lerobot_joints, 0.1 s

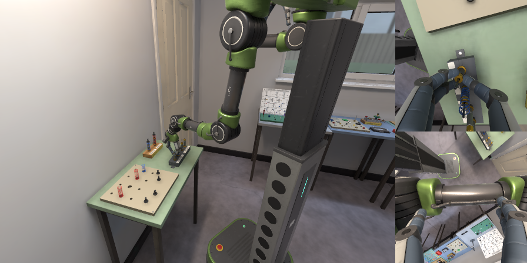R joints 3 81 130 2 110 -1, 249 -232 1642, 0 0 -100, 100 0 0, 126, tips 0 -75 146, 12 74 147, -12 74 147. L joints 3 0 86 -10 -53 -163, 501 257 906, -11 -3 -99, 95 30 -11, 5, tips 0 10 144, 12 -13 146, -12 -11 146. Torso joints 833. Base. Camera -365 775 1537, 70 -57 -43, -63 -78 2
{"right_j1.pos": 2.7, "right_j2.pos": 80.6, "right_j3.pos": 129.7, "right_j4.pos": 1.8, "right_j5.pos": 109.7, "right_j6.pos": -1.4, "right_grip.pos": 100, "right_thumb_x.pos": 0.0, "right_thumb_y.pos": -74.8, "right_thumb_z.pos": 145.6, "right_index_x.pos": 11.5, "right_index_y.pos": 73.6, "right_index_z.pos": 146.7, "right_middle_x.pos": -11.5, "right_middle_y.pos": 73.6, "right_middle_z.pos": 146.7, "left_j1.pos": 3.5, "left_j2.pos": 0.0, "left_j3.pos": 85.8, "left_j4.pos": -9.6, "left_j5.pos": -53.3, "left_j6.pos": -162.6, "left_grip.pos": 4, "left_thumb_x.pos": 0.0, "left_thumb_y.pos": 10.1, "left_thumb_z.pos": 144.4, "left_index_x.pos": 11.5, "left_index_y.pos": -12.5, "left_index_z.pos": 146.2, "left_middle_x.pos": -11.5, "left_middle_y.pos": -10.5, "left_middle_z.pos": 146.1, "t1.pos": 832.7, "forward.pos": 0.0, "left.pos": 0.0, "turn_left.pos": 0.0}

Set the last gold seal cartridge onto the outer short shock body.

{"right_j1.pos": 2.6, "right_j2.pos": 80.6, "right_j3.pos": 129.6, "right_j4.pos": 1.8, "right_j5.pos": 109.8, "right_j6.pos": -1.4, "right_grip.pos": 100, "right_thumb_x.pos": 0.0, "right_thumb_y.pos": -74.8, "right_thumb_z.pos": 145.6, "right_index_x.pos": 11.5, "right_index_y.pos": 73.6, "right_index_z.pos": 146.8, "right_middle_x.pos": -11.5, "right_middle_y.pos": 73.6, "right_middle_z.pos": 146.8, "left_j1.pos": 2.2, "left_j2.pos": 2.6, "left_j3.pos": 83.0, "left_j4.pos": -22.1, "left_j5.pos": -63.3, "left_j6.pos": -132.6, "left_grip.pos": 5, "left_thumb_x.pos": 0.0, "left_thumb_y.pos": 11.7, "left_thumb_z.pos": 144.5, "left_index_x.pos": 11.5, "left_index_y.pos": -14.0, "left_index_z.pos": 146.2, "left_middle_x.pos": -11.5, "left_middle_y.pos": -12.1, "left_middle_z.pos": 146.1, "t1.pos": 832.6, "forward.pos": 0.0, "left.pos": -0.1, "turn_left.pos": 0.0}
